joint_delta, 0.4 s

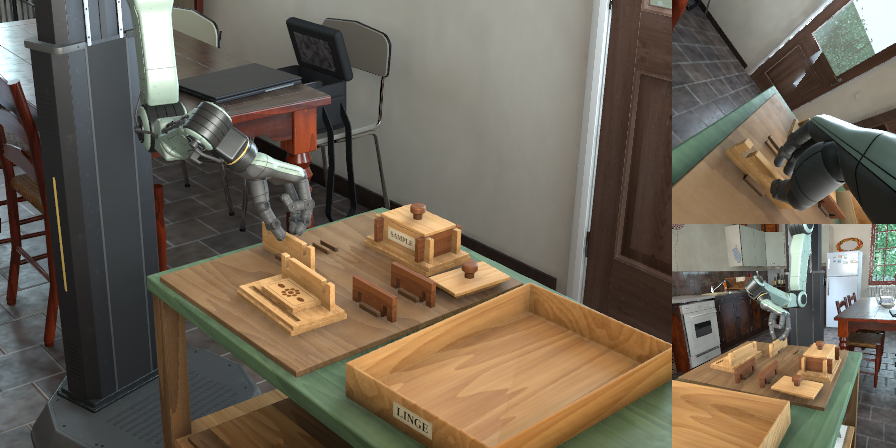R joints 29 3 110 44 -102 -97, 504 -71 80, 32 -3 -95, 23 97 4, 17, tips 20 38 149, 31 75 150, 8 73 150, -13 48 79. Torso joints 668. Base. Camera 1750 -1532 913, -56 73 -39, 79 61 0

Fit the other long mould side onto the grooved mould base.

R500491473495526474486t500506500i500491500m500490499r500500500 B500500500
